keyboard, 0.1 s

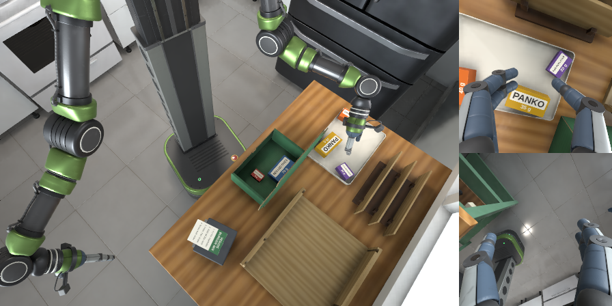R -452 902 8, -1 100 -8, -96 -3 -28, 126, tips 0 -75 146, 12 74 147, -12 74 147. L 466 890 426, 24 94 -22, -51 -7 -86, 54, tips 0 35 145, 12 -36 147, -12 -37 147. Base. Camera 993, 0 92 40, 100 0 0

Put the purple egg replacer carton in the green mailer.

L> a3 s10 e6 l1 z2
